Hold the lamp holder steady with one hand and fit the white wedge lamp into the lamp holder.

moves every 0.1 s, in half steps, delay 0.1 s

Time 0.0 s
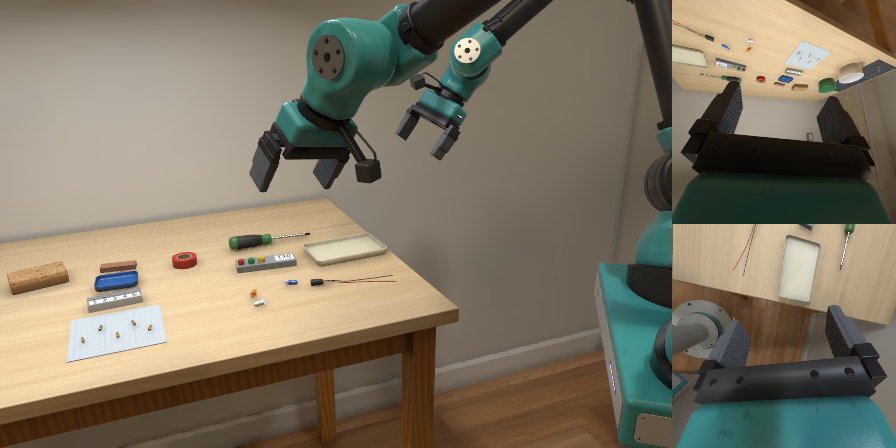C520 R540574564443581483438472574094 L481559448458585532421483441094

hold
R490504493498502504500 L496502503497504501500
R475512483494504508500 L490506506493508505500
R459518474491506513500 L483510511489512508500
R449522469492510516500 L479514514488518510500
R444526464493514517500 L476514515486520510500
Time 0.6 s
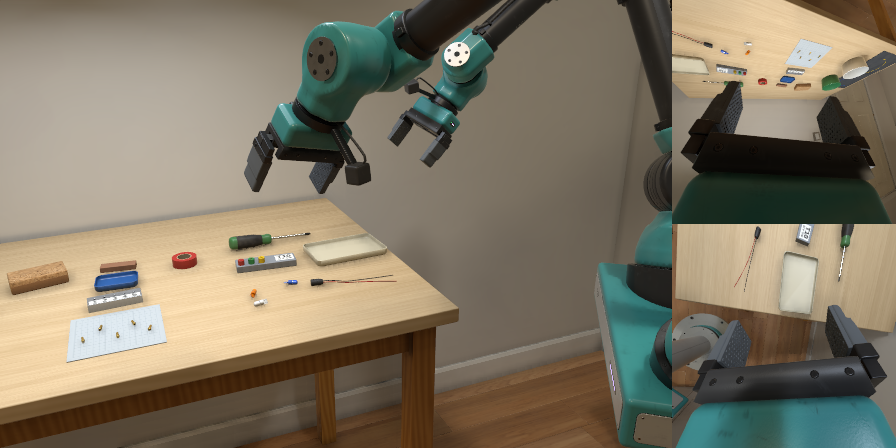C520 R533577560437575482444471577094 L478561450457585530418476448094

R439528461496516516500 L474514516485522512500
R438528463500518513500 L473514517484522514500
R456522472501514507500 L480512512488516510500
R477512483501508503500 L491506509493508505500
R487508491502506501500 L494502503495506504500
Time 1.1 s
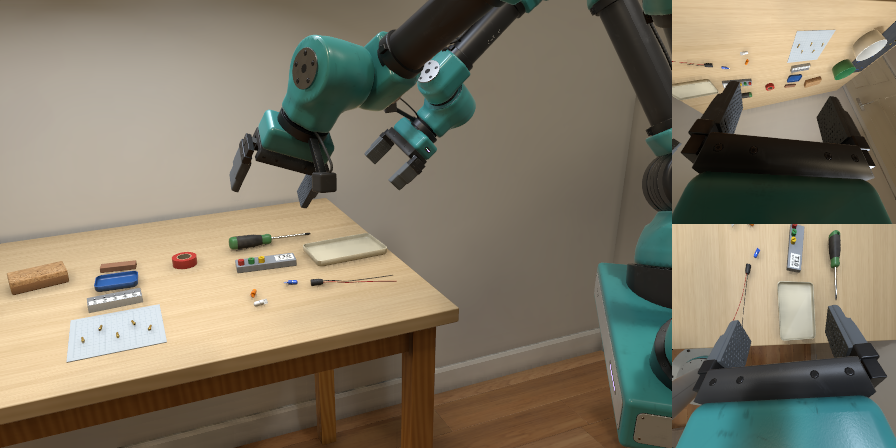C520 R519584551427567490458467585094 L472565454453584527413463467094

R485508490502506501500 L494504503496506503500
R483504489502506501500 L493504505496506503500
R482504491501506498500 L493504505496506503500
R484506492501506498500 L494504503496506503500
R485508490501506498500 L494504503498504504500
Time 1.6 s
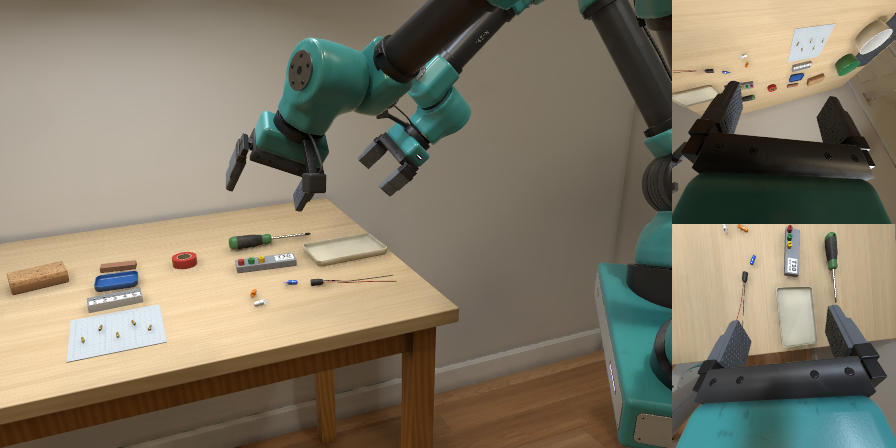C520 R515586549426567495464466587094 L470566455453584526413459474094

R481508488503506499460 L492506507495506504460
R471516482505510496460 L486508509492512507460
R463524476506516492460 L483510511489516508460
R459528474506518489500 L480512512489516508464
R456530472505520487500 L476514515488518510500
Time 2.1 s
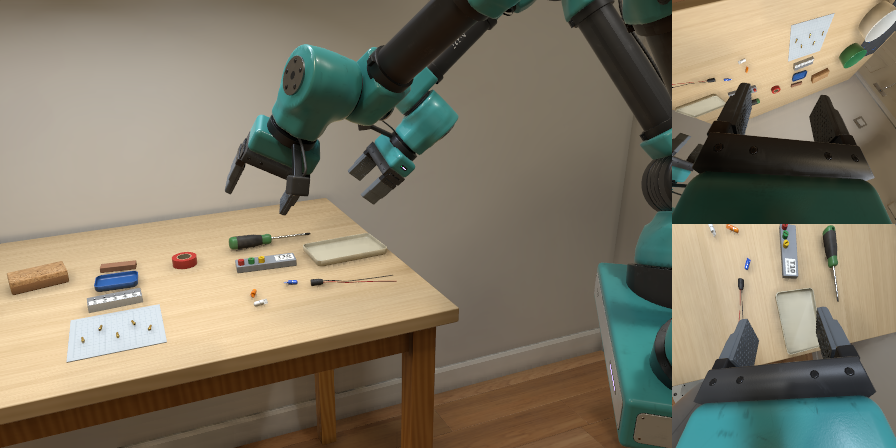C520 R507590544429570506472464589068 L467568457450583526413453486069

R452534471507520483500 L476514517487520511500
R451540468506522476500 L473514517486522513500
R452546466501522469500 L472514519485524512500
R453554464495522461500 L469518520485524512500
R456556463491520457500 L471516521485524512500
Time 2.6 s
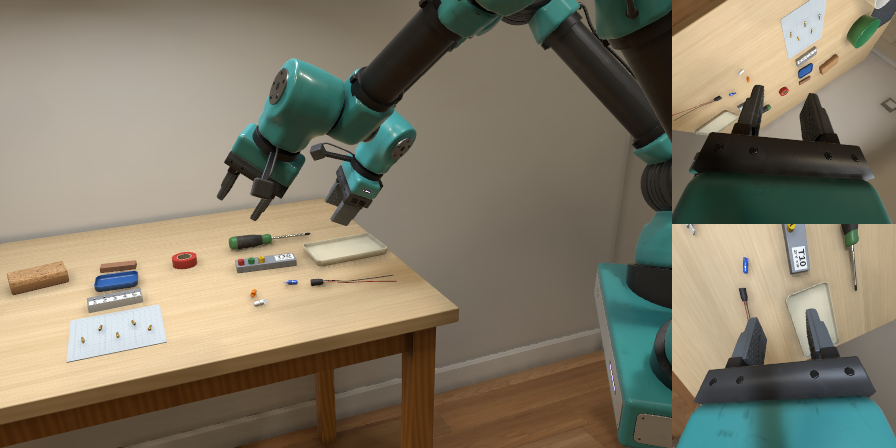C520 R494601535450584521482466592050 L460572463447581525419443511046

R459562463484516453500 L470518518484526514500
R465568464475514449500 L468516522485526515500
R472560467469510455500 L468518522486526513500
R479544475472504467500 L468518522484526514500
R488526485481502481500 L468518522484526514500
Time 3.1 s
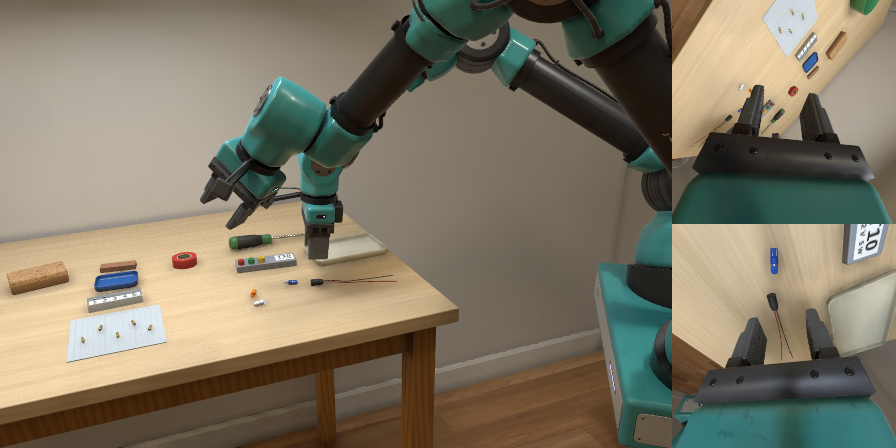C520 R484618526493600506485493599050 L451577468443577527433437538046

R494512495491500491500 L468516522484526514500
R498504499 L468516522485526515500
L468518522485526515500
L472516519486524513500
L481510515491518509500
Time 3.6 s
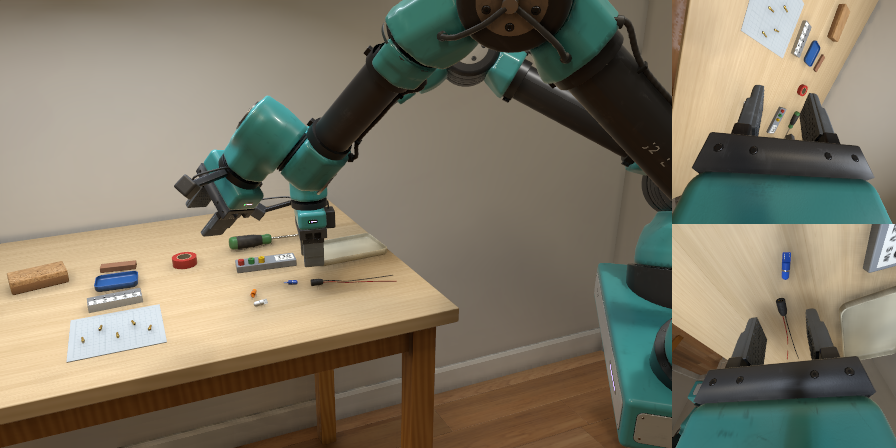C520 R483620524500600500484500599050 L443582475440574531454437563046

L487504507495510506500
hold
hold
hold
hold
R507514499
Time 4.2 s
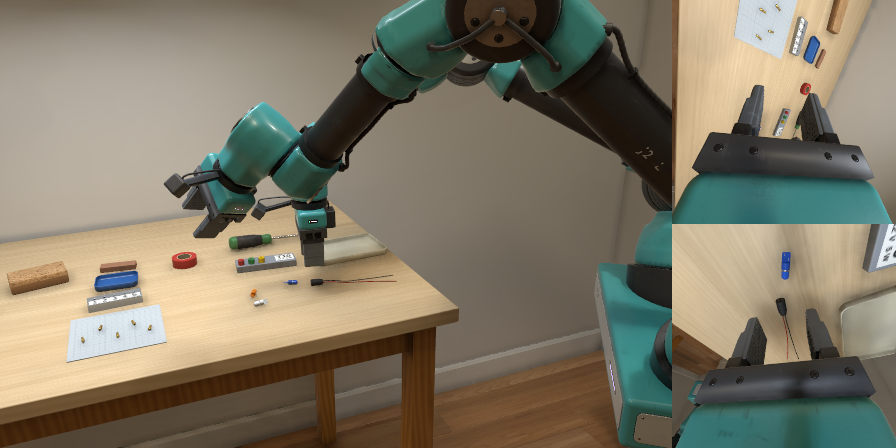C520 R483620524500600500484500599050 L441583476439573532461438568046

R514528498500500500480
R516538499
R514540498
R510538498
R505534498
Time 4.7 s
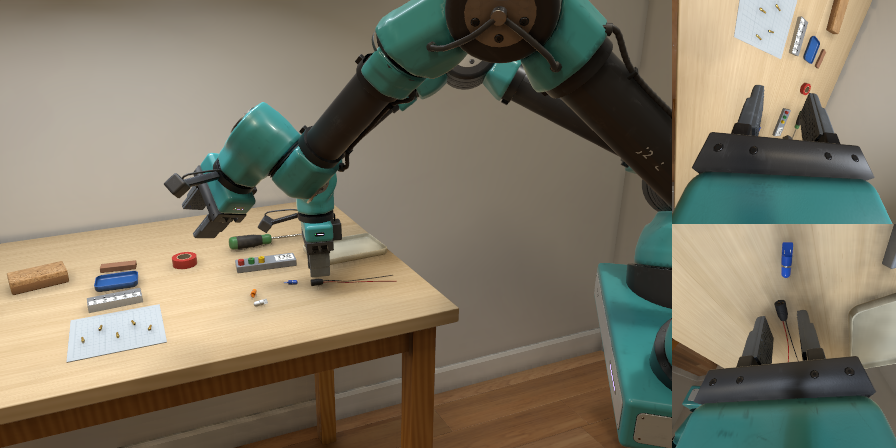C520 R486628524500600500484500599030 L441583476439573532461438568046

R503524499
R502514501
R500506500
R500502500
hold
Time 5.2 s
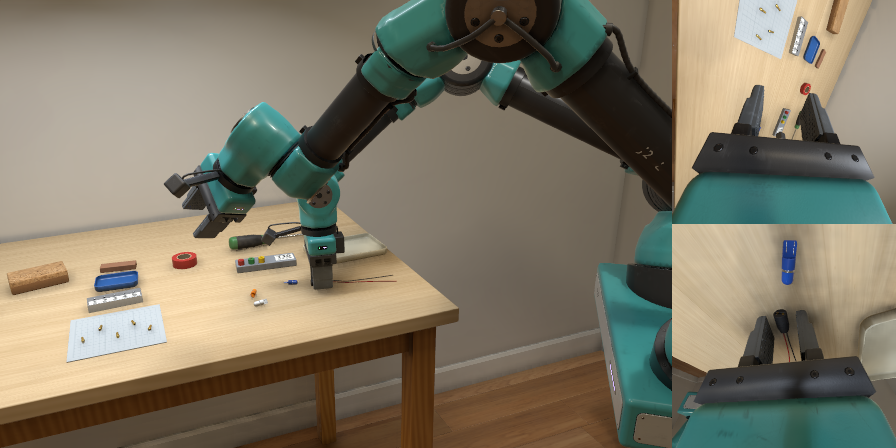C520 R487634524500600500484500599030 L441583476439573532461438568046

R500500500500500500470
R500500500
hold
hold
hold
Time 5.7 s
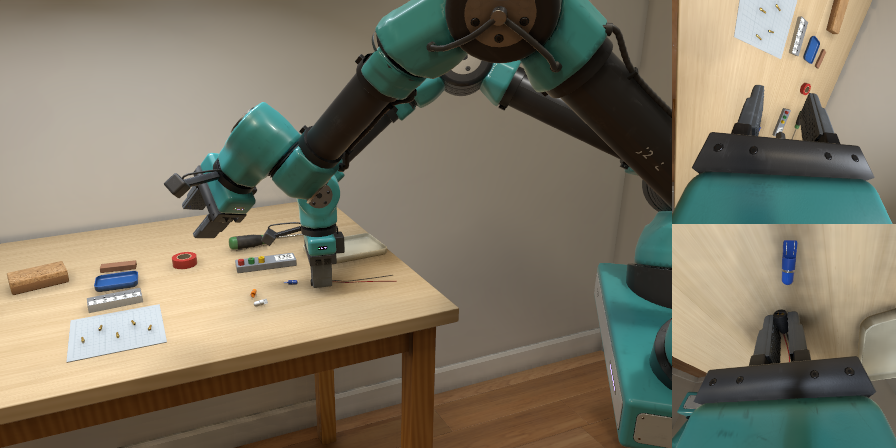C520 R487633524500600500484500599013 L441583476439573532461438568046

hold
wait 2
R500476500 L503508508496500498500
R500448500501502503500 L507516517493502496500
R503422495502510517500 L510524528489502494500
R506412489503518533500 L513532532489502492500
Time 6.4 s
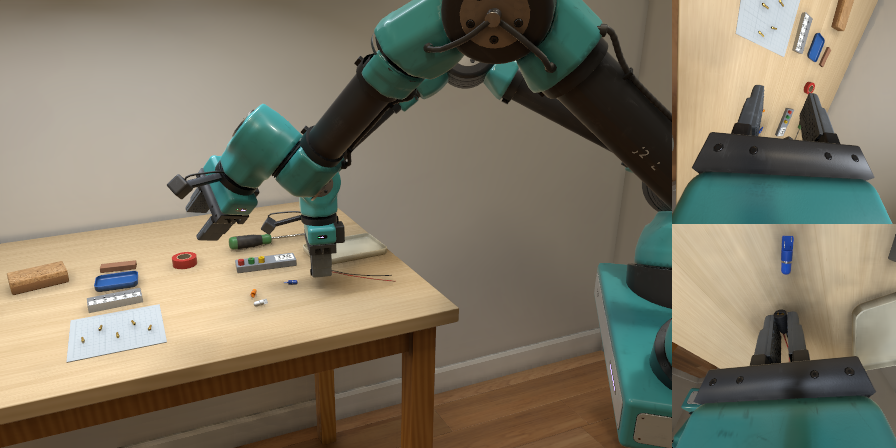C520 R487626524497600501486499599012 L442586479441575530460441570046

R507424486499524545500 L515536535488504489500
R509444482492528550500 L515538535486504488500
R508458480479528552500 L516538538484504487500
R508466480471522548500 L515540532484502487500
R509472482468516540500 L514540530485502485500
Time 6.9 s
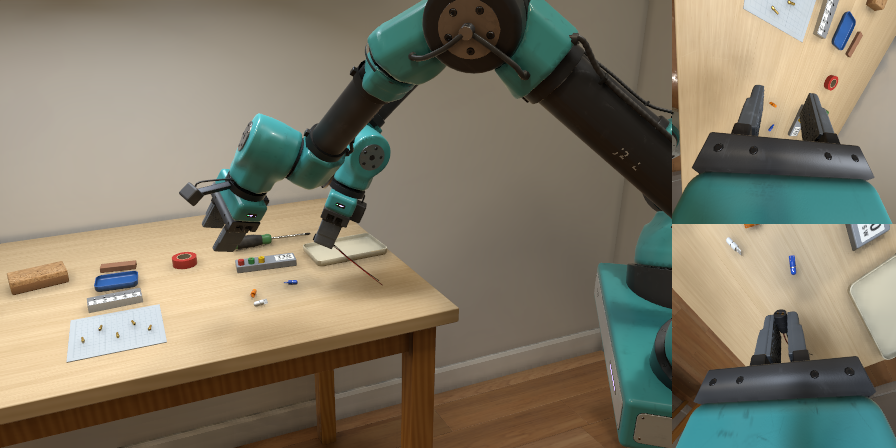C520 R489609519455589498510507599012 L446596488450584521458455578046

R509476482466512530500 L512536524488502485500
R508482484469510525500 L509532521489502487500
R506488488477506517500 L507524513491502491500
R505492494485502508500 L505514507495500493500
R504496497488502505500 L503510506497500494500
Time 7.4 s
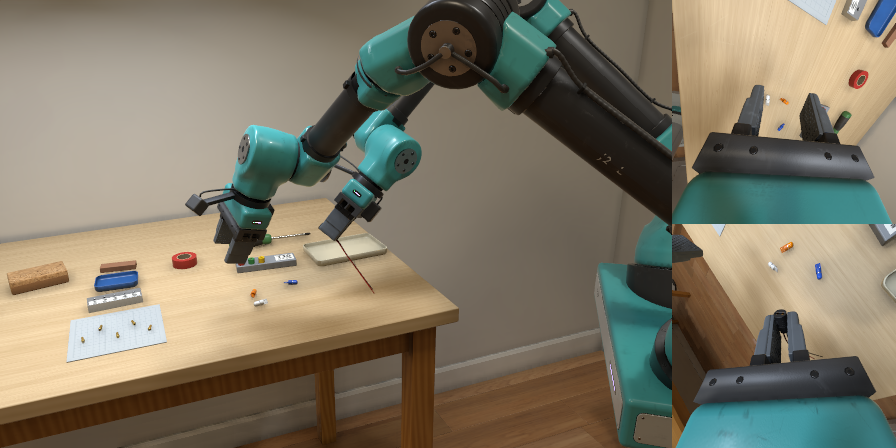C520 R491603515434573482514536592012 L448604493460591513455468583046

R503496495490502506500 L502510505496500495500
R500494496490500506500 L503512504497500496500
R502494496488500505500 L504512505497500496500
R503496495487500502500 L502510505497502494500
R502494496489500503500 L502510505497502494500
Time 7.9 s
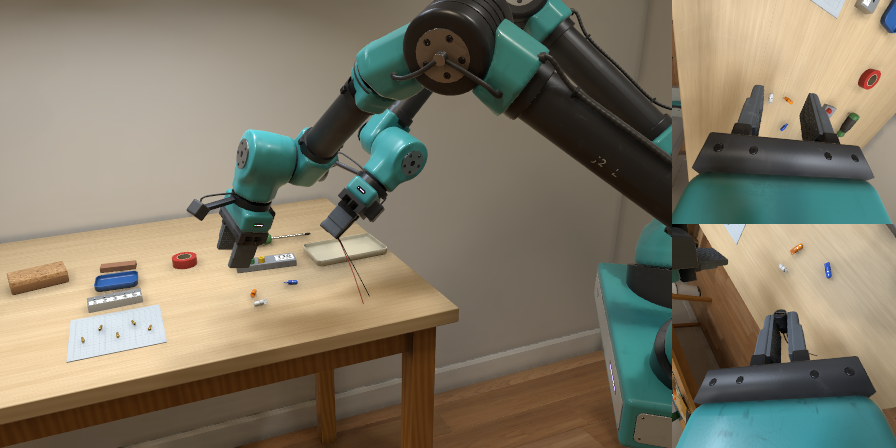C520 R492602514430567476513546588012 L449607495465593510453473584046

R502494496489500503500 L504510505496500495500
R504494497489502503500 L503510506496500495500
R505488491477500509500 L506526510495500488500
R511478483457498514500 L510546519490502477500
R516472479442494512500 L513558523489504469500
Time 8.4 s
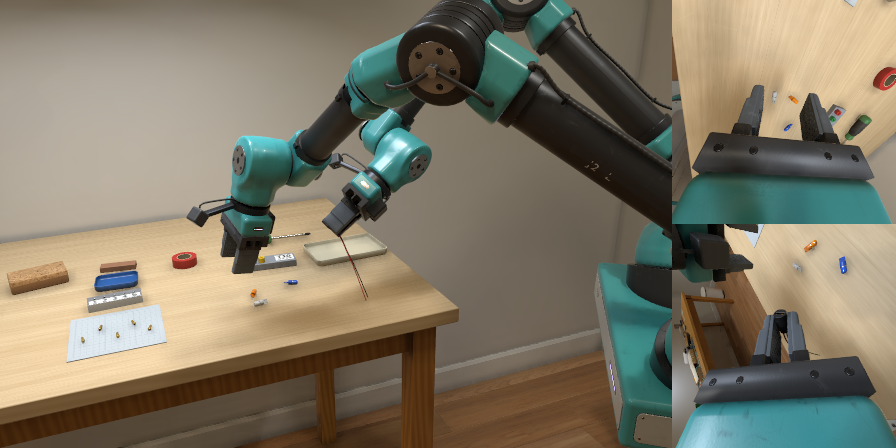C520 R493599512426557465510561578012 L451613497473596506452481586046

R516472479439490509500 L515562524491504466500
R515476481448490504500 L513552518495504470500
R511484488462490503500 L509538514498504478500
R506490492477492501500 L505520507499502488500
R502496496 L503510504498500495500
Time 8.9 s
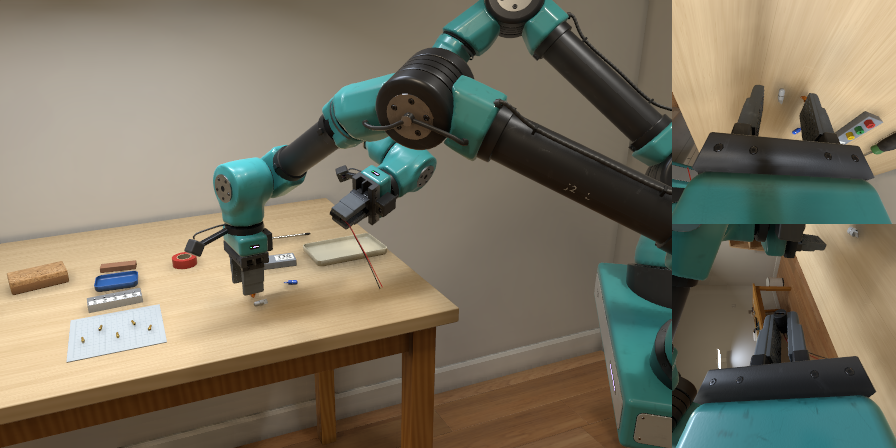C520 R497593507427530438500590543012 L454626502498600500453499588046

R501498498497500501500 L500502500499500497500
hold
L500500500
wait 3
L500508500500498500480
L500518500500496500500
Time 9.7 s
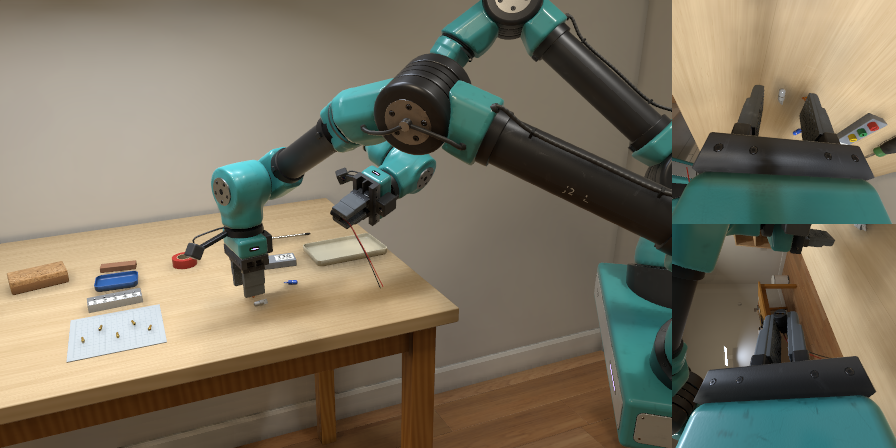C520 R497592507428528437500591541012 L454627502500600500453500588046

L499528497500496500500
L499530497500494500500
L500528500500494500500
L500524500500496500500
L500518500
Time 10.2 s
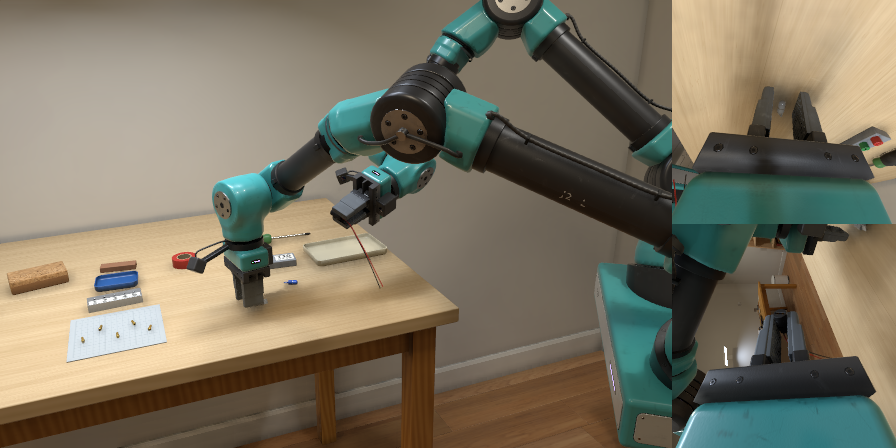C520 R497592507428528437500591541012 L454633502500600500449500586026

L500510500
L498504499
hold
L500500500500500500474
hold
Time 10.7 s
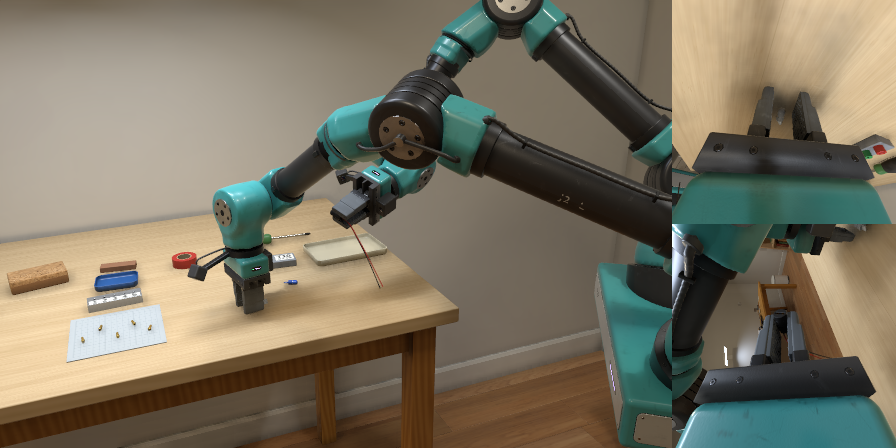C520 R497592507428528437500591541012 L454636502500600500448500586026

hold
hold
hold
hold
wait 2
L502474501
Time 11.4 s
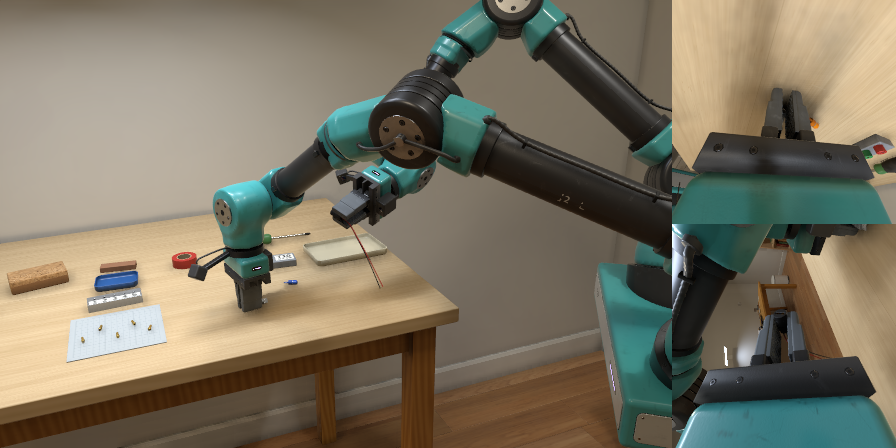C520 R497592507428528437500591541012 L454636502500600500448500586009

R499498497 L504446500504504497500
R500496496 L516424504514520487500
R500496496 L528418510525538477500
R501496494500502500500 L533422515535546476500
R499496493 L534436513540548476500
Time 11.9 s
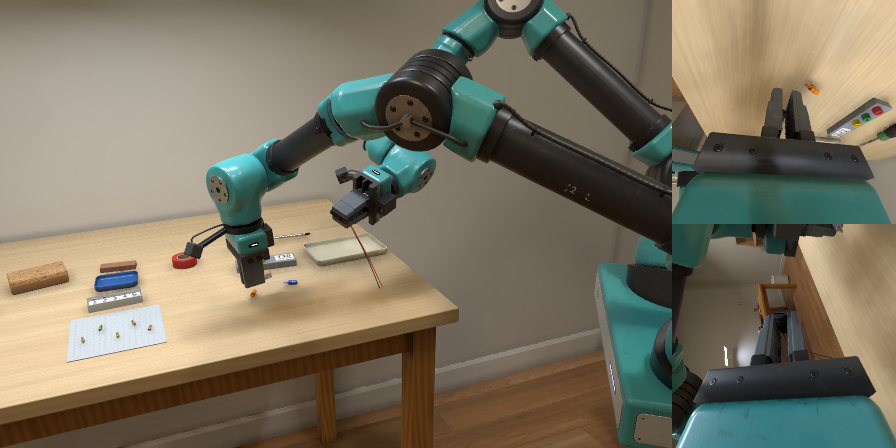C520 R497592506427528437500591541012 L457621503510599509461495592009

R499496493 L534448513545546478500
R501496494 L532452512548544482500
R501496494501500498500 L528456510552544487500
R501496494 L529456513555542490500
R501496494500502500500 L528456512555538495500
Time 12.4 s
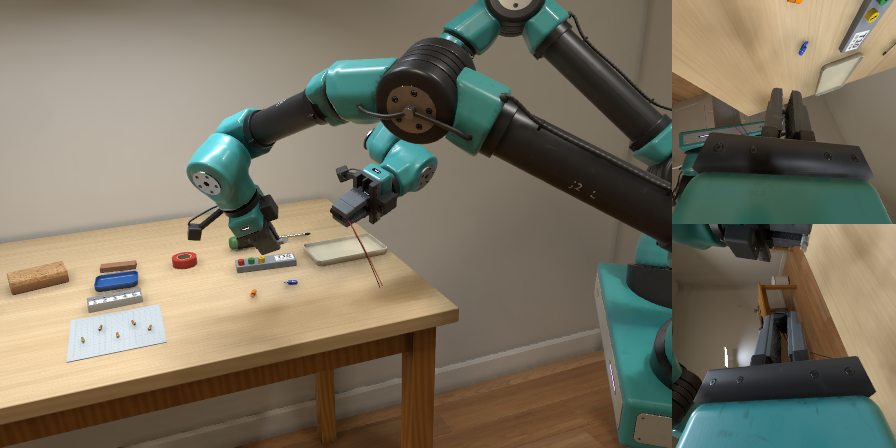C520 R497591504427529438501591541012 L466606506537585538499459591009

R501496494 L527456509556536497500
R499496493 L525458508559534499500
L525458508560532502500
R500496496 L528460510561528505500
R501496494501502498500 L530460511564524506500
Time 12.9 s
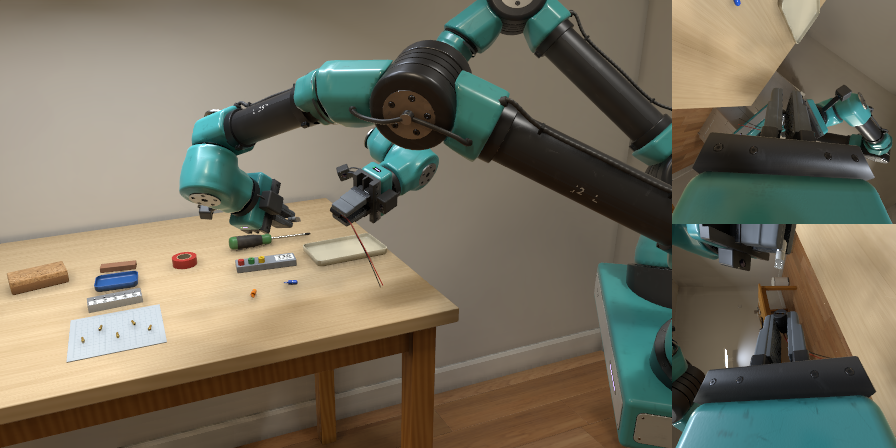C520 R497590503426529439501591541012 L474594509555557561523419554009

R501496494 L534464513564520506500
R500496496 L536466517562518507500
R500496496 L539480520546512506500
R500498496 L536494521528506503500
R499498497 L526500516512502502500
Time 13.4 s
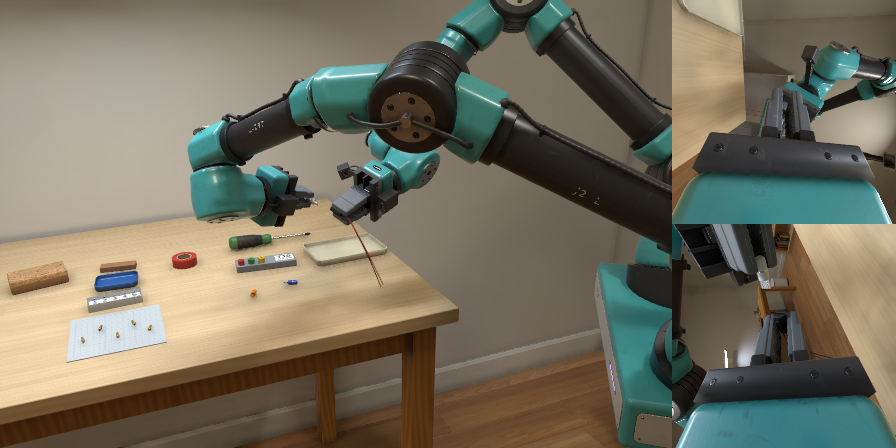C520 R497589501426529439502591541012 L483585513565523573534406499009

L512502506
L505502503
hold
hold
hold
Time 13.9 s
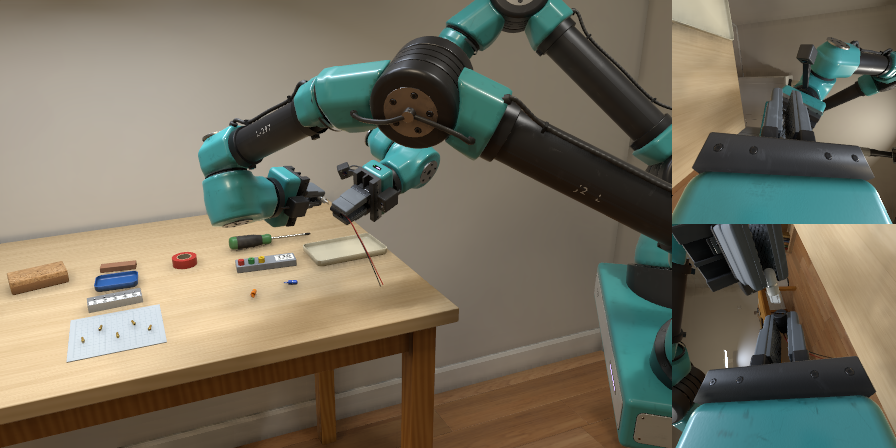C520 R497588501426529439502591541012 L487586515565520573535407494009

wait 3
L501502498
L503502495497502501500
L504504493
L505504494
L506504492
L505502494499500502500
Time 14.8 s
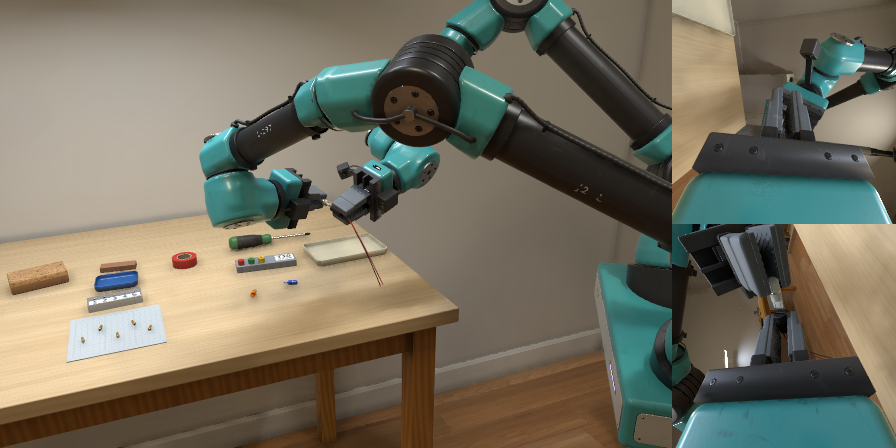C520 R497588501426529439502591541012 L488586514566521572535407495009

L505502494
L507502495
R500500500 L505504494
L505504494
L504504493
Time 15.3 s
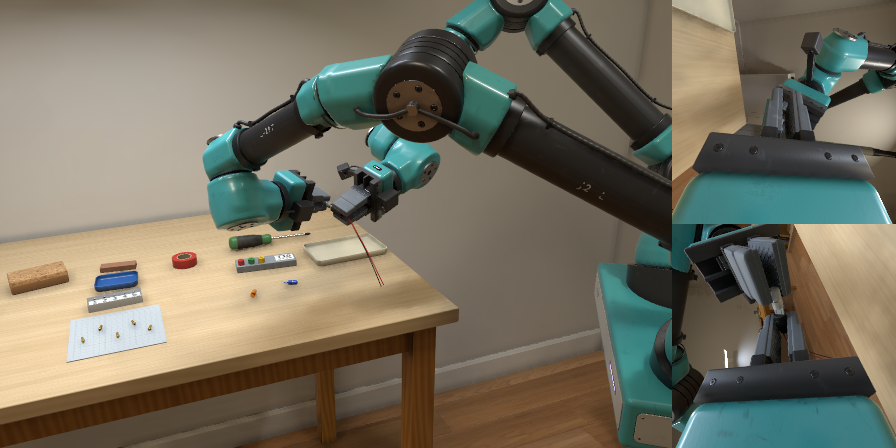C520 R497589501427530439502591541012 L490587512565521573536407495009

hold
L502502496
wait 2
L505502494
L507504490
L508506489
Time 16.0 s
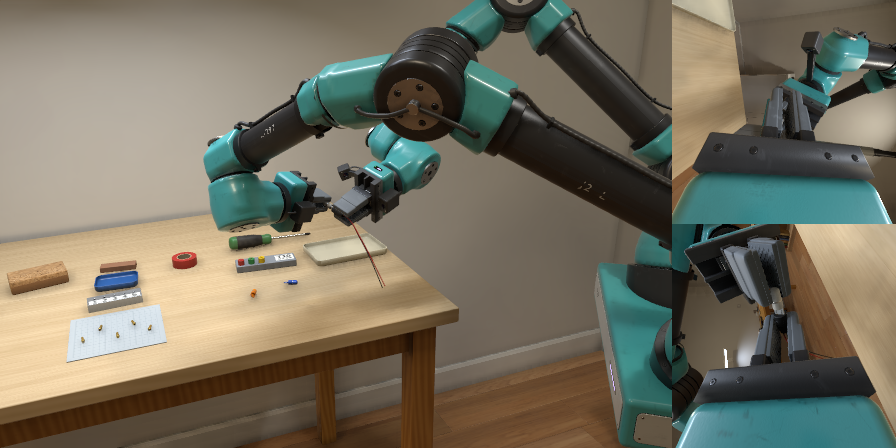C520 R498589500427530439502591542012 L490587512565521573536407495009

L508508489
L507506490
hold
hold
hold
L500502500
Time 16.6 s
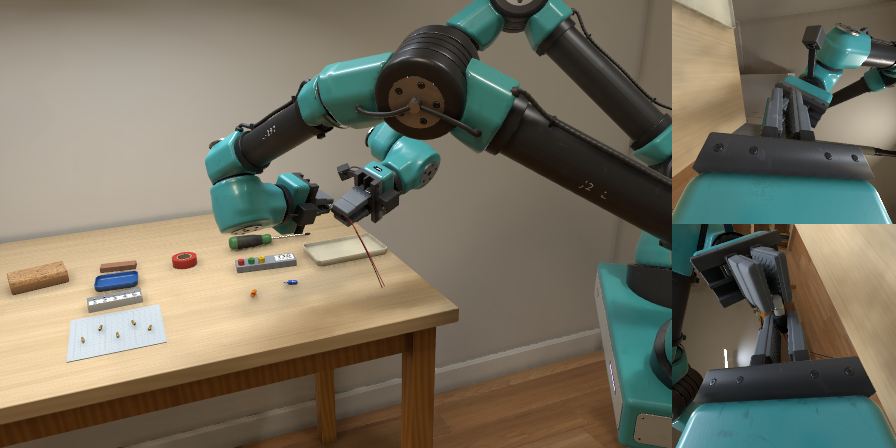C520 R498589500427530439502591542013 L491588511565521573536407495009

L498498504
L497498505
L495498504
L496498503
hold
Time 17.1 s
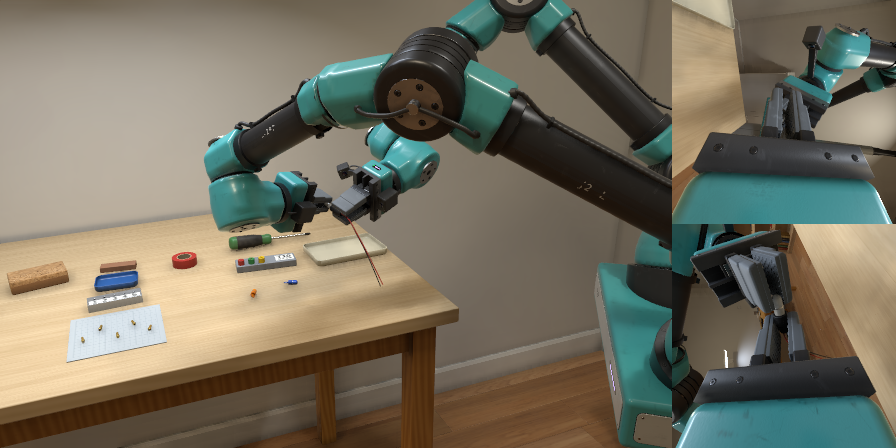C520 R497588501426529439502591541013 L491587512566521572536407495009

hold
L500500500500500500511
hold
hold
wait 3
L490496493
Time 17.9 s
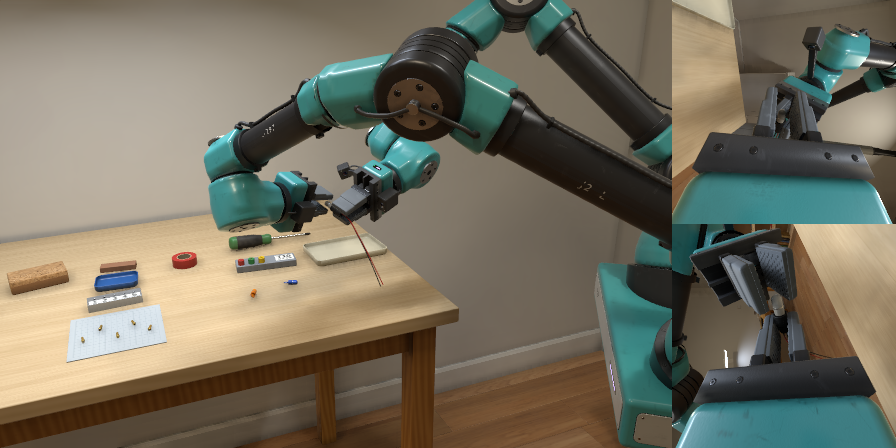C520 R497588501426529439502591541013 L491587512566521572536407495020

R499502502502502501500 L477492483
R497508505512504499500 L461488471497498501500
R496516512524506497500 L448486462494494503500
R492526520543508495500 L438488454481486510500
R490536528557508491500 L436492453469480516500
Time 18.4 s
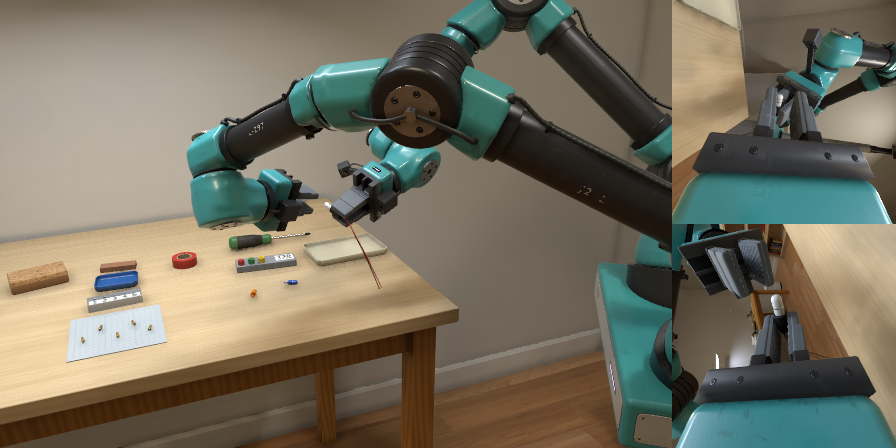C520 R497590502425535444504587550013 L482585506564524573537407498020

R491536529556504488500 L444494455468478517500
R493532526550500486500 L452500462472478519500
R494528520541500486500 L463500472476482517500
R496518512526498489500 L476500481484488510500
R498510508514498494500 L487498491492494507500
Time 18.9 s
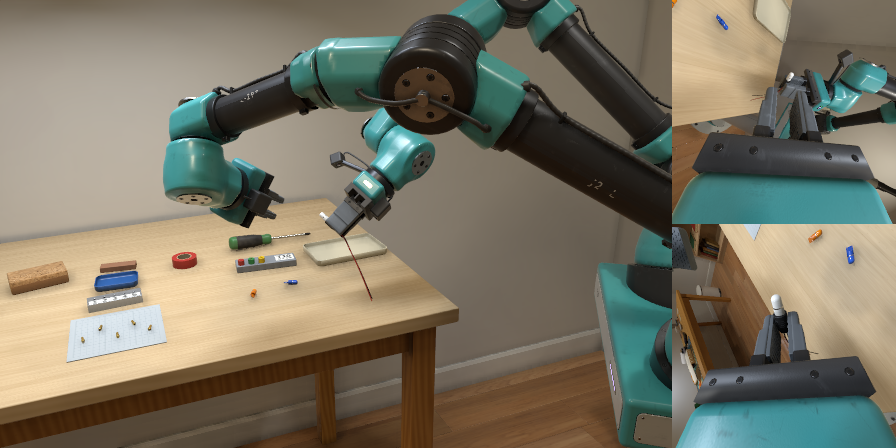C520 R494599509429564471513553584013 L468584495544552573548418529020

R499506506511500497500 L490500493495496504500
R500506504510500494500 L492500494494494503500
R498506504510498494500 L491500491494494503500
R496508507510498494500 L490500493495496504500
R498508508508498493500 L490500493495496504500
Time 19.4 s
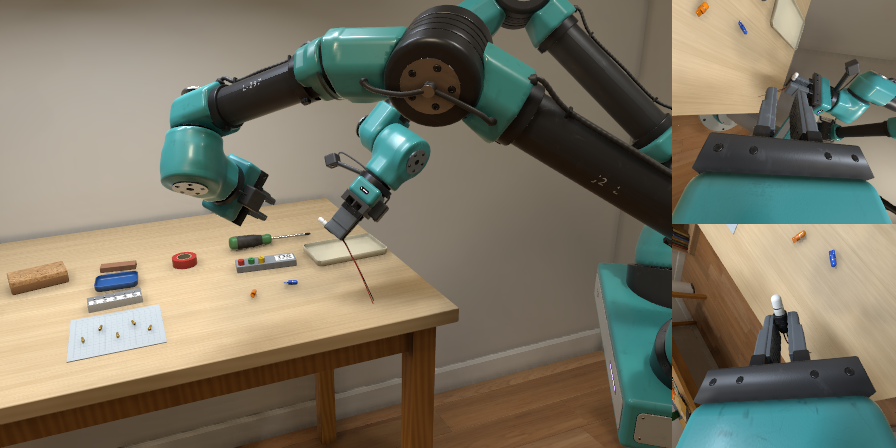C520 R494602511433571478515542590013 L465583492538559572550422537020

R499506506508496493500 L490498493493494505500
R499506506507496495500 L491500491493494505500
R497508505509498496500 L491500491495496504500
R497508505509498496500 L489500492495496504500
R496514512518494487500 L479500484489490508500
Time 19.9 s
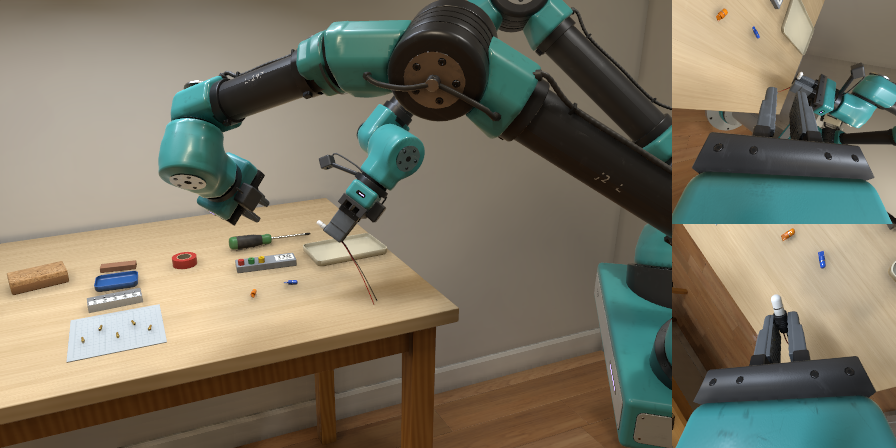C520 R493604513437576483515533593013 L462583490532564570552426544020

R497526523530488473500 L464500470480482517500
R494536529535482464500 L451498456475476523500
R495542531532478456500 L444496452474472527500
R493550530527472449500 L437498447473472531500
R490560528515468445500 L435496443473472534500
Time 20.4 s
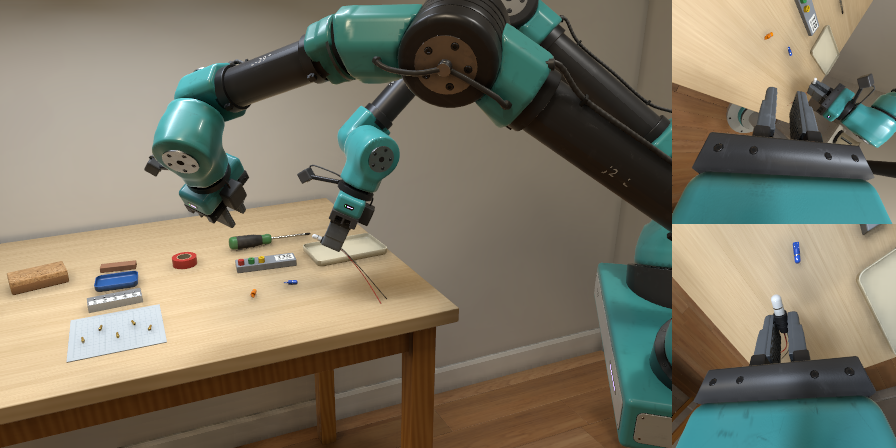C520 R492612519462593498507505600013 L451583481508579561553445564020

R487568525507470447500 L432494440476472537500
R485566515502480465500 L430490436479474541500
R484558505499490484500 L428490435483476541500
R486546502499496493500 L425490436487480543500
R489530499 L429490441490484540500
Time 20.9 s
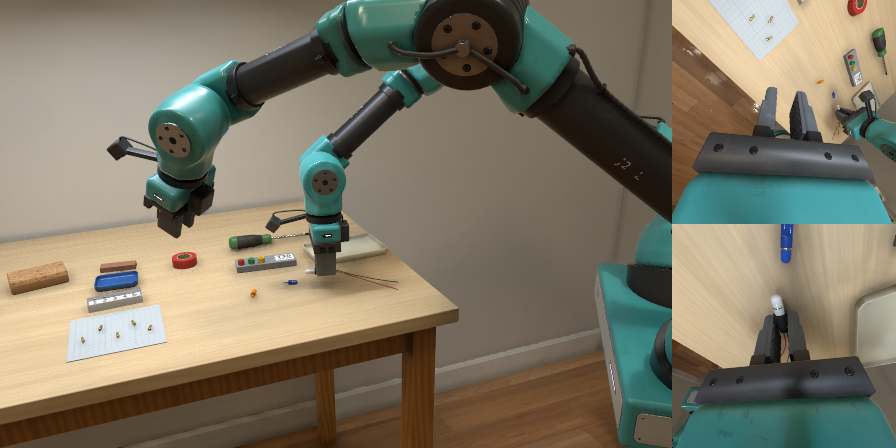C520 R488629524499600500485500599013 L432581465466585541548478585020

R494518499 L447492454493488530500
R497510501 L467494472497492519500
L486496488499498511500
R500500500
hold
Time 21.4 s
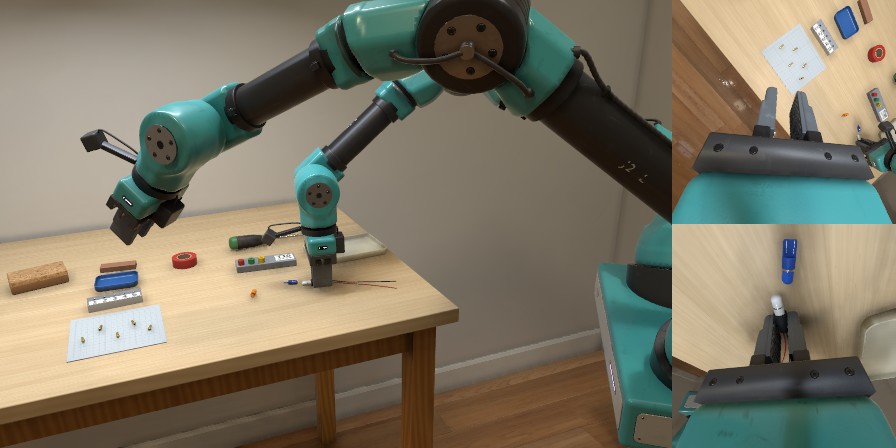C520 R487633524500600500485500599013 L419579455443576533544494590020

hold
R500500500500500500519
hold
hold
hold
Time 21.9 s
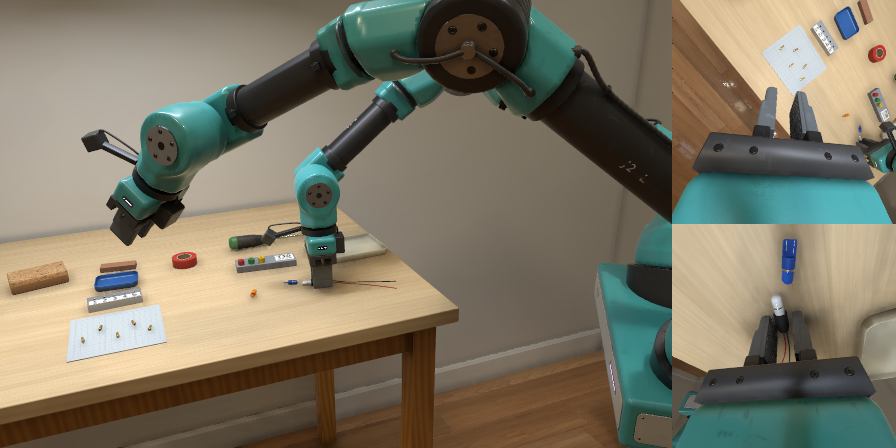C520 R487633524500600500485500599026 L420579454443575533544494590020

hold
hold
R500494500
R500478500
R504454502501500503500
R515422506503500511500
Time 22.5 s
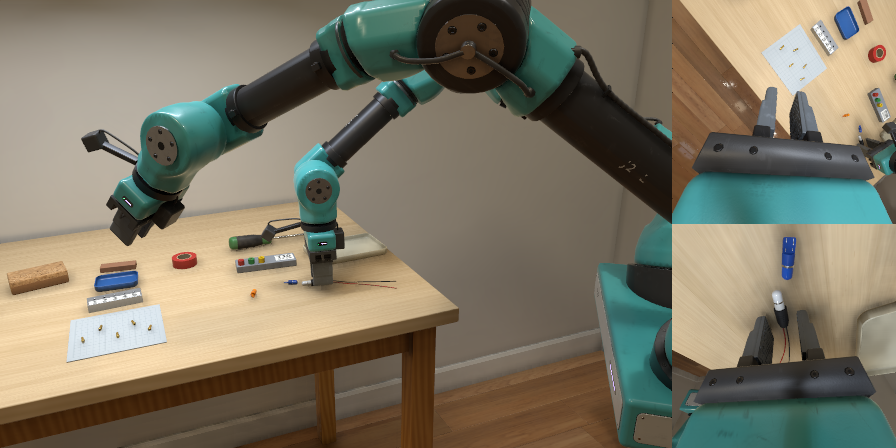C520 R487630524500600500485500599032 L419579454443575533544494590020

R530400511507500522500
R552402518506498537500
R563418522505498543500
R553440519501500537500
R534464509499500524500
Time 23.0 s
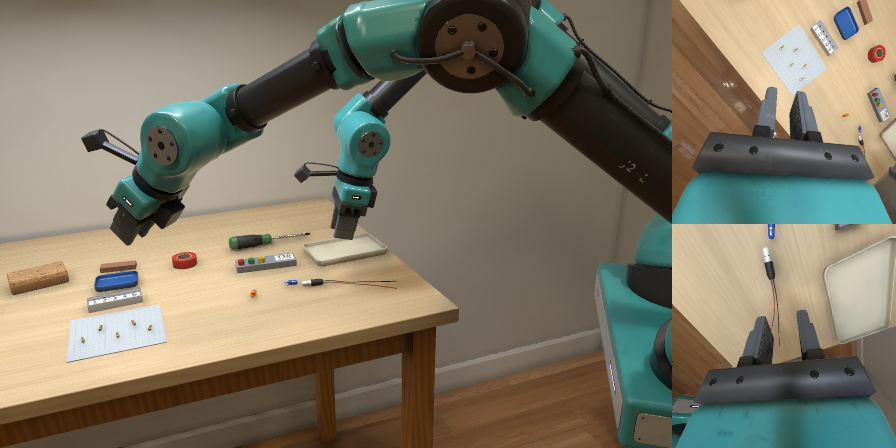C520 R499606528471596505486490598032 L419579455443575533544494590020

R515484506
R504496502499498502500
hold
hold
hold
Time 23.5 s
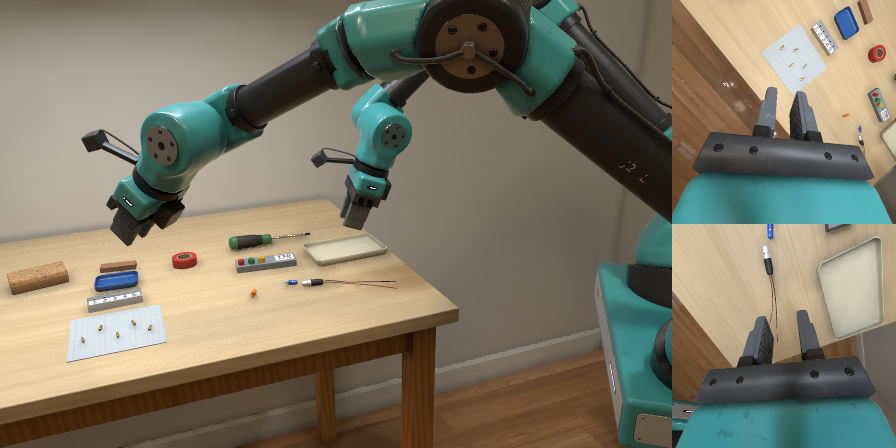C520 R502603529464593504486490598032 L420579455443575533544494590020

hold
hold
hold
hold
hold
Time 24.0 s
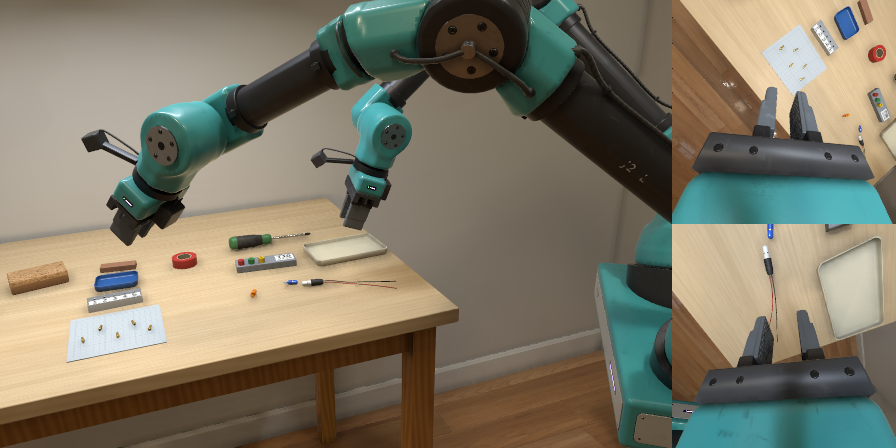C520 R502603529464593504486490598032 L420579455443575533544494590020

hold
hold
hold
hold
hold
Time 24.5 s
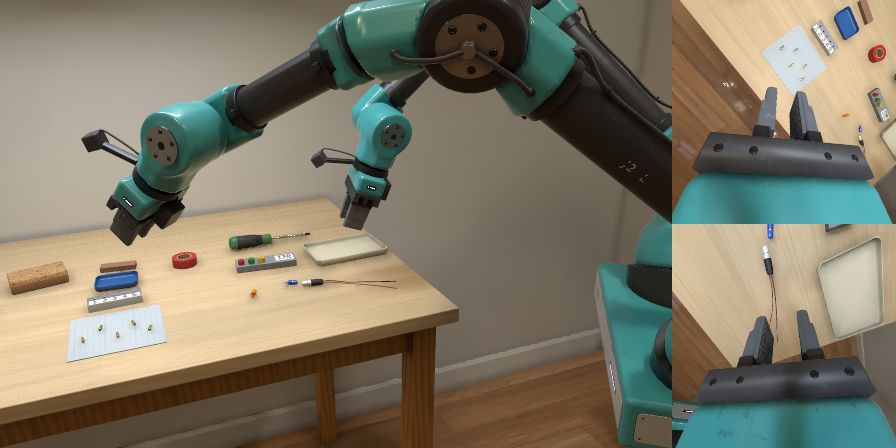C520 R502603529464593504486490598032 L420579455443575533544494590020

done
